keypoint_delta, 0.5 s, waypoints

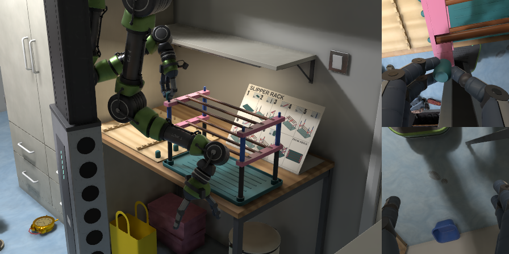R 18 928 1406, 0 100 0, 89 0 45, 126, tips 0 -75 146, 12 74 147, -12 74 147. L -89 683 1937, -4 100 6, 45 7 -89, 11, tips 0 13 144, 12 -16 146, -12 -14 146. Base. Camera 1007, 0 39 92, 100 0 0

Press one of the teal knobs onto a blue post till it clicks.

R500500500500500500500500500i500500500m500500500 L500511500495500510504501491t500480491i500521491m500520491 B500500500
